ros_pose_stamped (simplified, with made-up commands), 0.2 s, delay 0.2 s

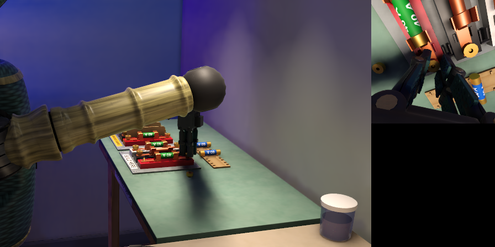R 756 165 56, 1 0 -100, 75 66 0, 19. Base. Camera -19 -1398 621, 42 87 -26, 90 -43 3
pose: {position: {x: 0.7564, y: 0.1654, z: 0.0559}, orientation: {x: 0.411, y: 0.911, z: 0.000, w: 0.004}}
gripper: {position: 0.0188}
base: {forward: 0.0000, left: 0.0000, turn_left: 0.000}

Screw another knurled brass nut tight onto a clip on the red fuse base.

pose: {position: {x: 0.7565, y: 0.1652, z: 0.0566}, orientation: {x: 0.747, y: 0.664, z: 0.002, w: 0.005}}
gripper: {position: 0.0000}
base: {forward: 0.0001, left: 0.0000, turn_left: 0.000}
